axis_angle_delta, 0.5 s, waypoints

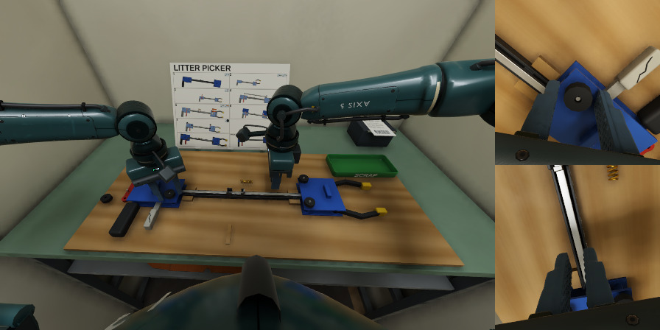R 437 -56 81, -1 -1 -100, 100 1 -1, 14. L 407 221 60, 0 0 -100, -50 87 0, 37. Base. Head 2 43. Camera 112 3 441, 73 3 -68, 4 -100 0

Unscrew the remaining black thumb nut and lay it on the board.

right position: 0.0 0.0 0.0
left position: 0.0 0.0 0.0; rotation: 0.00 0.00 -1.00 30.5; gripper: 0.0
base: 0.0 0.0 0.0
